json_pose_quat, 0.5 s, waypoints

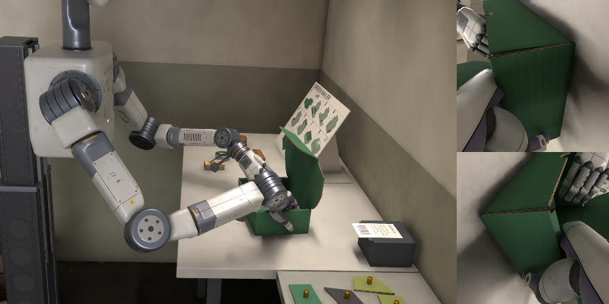R 637 -104 26, 58 8 -81, -14 99 -1, 3, tips 16 43 121, 21 61 124, 3 61 125, -13 61 121, -28 62 110. L 618 131 38, 81 -2 -59, 3 100 -1, 30, tips 15 -25 124, 21 -70 125, 4 -69 125, -12 -70 121, -28 -72 109. Base. Camera 348 -1442 745, 7 93 -35, 100 -6 5
{"right": {"position": [0.637, -0.104, 0.026], "rotation": [0.309, -0.069, 0.948, 0.019], "gripper": 0.003, "thumb": [0.016, 0.043, 0.121], "index": [0.021, 0.061, 0.124], "middle": [0.003, 0.061, 0.125], "ring": [-0.013, 0.061, 0.121], "little": [-0.028, 0.062, 0.110]}, "left": {"position": [0.618, 0.131, 0.038], "rotation": [0.452, 0.010, 0.892, -0.008], "gripper": 0.030, "thumb": [0.015, -0.025, 0.124], "index": [0.021, -0.070, 0.125], "middle": [0.004, -0.069, 0.125], "ring": [-0.012, -0.070, 0.121], "little": [-0.028, -0.072, 0.109]}, "base": [0.000, 0.000, 0.000]}

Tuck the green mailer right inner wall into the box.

{"right": {"position": [0.642, -0.103, 0.019], "rotation": [0.358, -0.062, 0.931, 0.022], "gripper": 0.000, "thumb": [0.020, 0.072, 0.105], "index": [0.020, 0.045, 0.117], "middle": [0.004, 0.050, 0.120], "ring": [-0.012, 0.054, 0.118], "little": [-0.027, 0.059, 0.109]}, "left": {"position": [0.618, 0.131, 0.030], "rotation": [0.459, 0.015, 0.888, -0.006], "middle": [0.004, -0.070, 0.124]}}
